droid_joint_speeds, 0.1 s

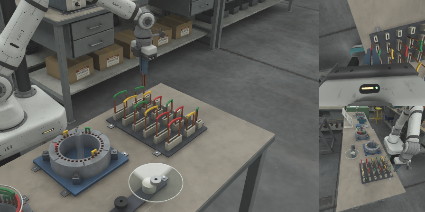R joints -71 29 93 0 58 -17, 246 531 1003, 0 0 -100, 100 -5 0, 4. Torso joints 485. Camera 1246 -345 1675, -60 59 -54, 68 73 3

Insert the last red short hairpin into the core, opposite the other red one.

[0.14, -0.27, 0.10, 0.00, 0.17, 0.62, 1.00, 0.000]
